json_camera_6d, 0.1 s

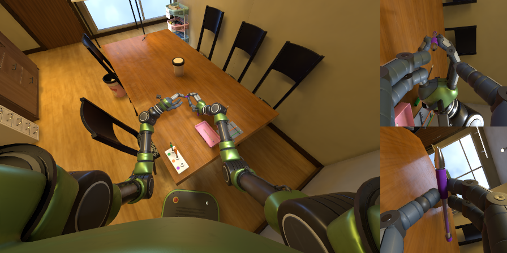R -6 -201 852, -65 -68 33, 32 -64 -70, 5, tips 0 -11 145, 12 11 146, -12 10 146. L -58 -172 788, 69 -42 59, 35 -52 -78, 31, tips 0 24 145, 12 -23 146, -12 -26 147. Base. Camera 741, 0 -54 -84
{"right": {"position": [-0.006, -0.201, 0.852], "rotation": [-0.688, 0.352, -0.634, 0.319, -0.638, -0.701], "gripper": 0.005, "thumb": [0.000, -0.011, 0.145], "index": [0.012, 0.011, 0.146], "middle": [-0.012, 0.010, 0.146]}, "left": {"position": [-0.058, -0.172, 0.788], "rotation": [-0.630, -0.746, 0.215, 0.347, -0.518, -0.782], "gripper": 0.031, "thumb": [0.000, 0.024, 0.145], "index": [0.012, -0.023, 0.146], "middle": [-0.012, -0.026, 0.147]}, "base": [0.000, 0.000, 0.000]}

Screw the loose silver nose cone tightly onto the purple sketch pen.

{"right": {"position": [-0.006, -0.201, 0.852], "rotation": [-0.688, 0.352, -0.635, 0.319, -0.639, -0.700], "gripper": 0.000, "thumb": [0.000, 0.004, 0.138], "index": [0.012, -0.002, 0.141], "middle": [-0.012, -0.001, 0.141]}, "left": {"position": [-0.064, -0.170, 0.792], "rotation": [-0.656, -0.693, 0.298, 0.313, -0.609, -0.729], "gripper": 0.023, "thumb": [0.000, 0.019, 0.145], "index": [0.012, -0.019, 0.146], "middle": [-0.012, -0.021, 0.147]}, "base": [0.000, 0.000, 0.000]}
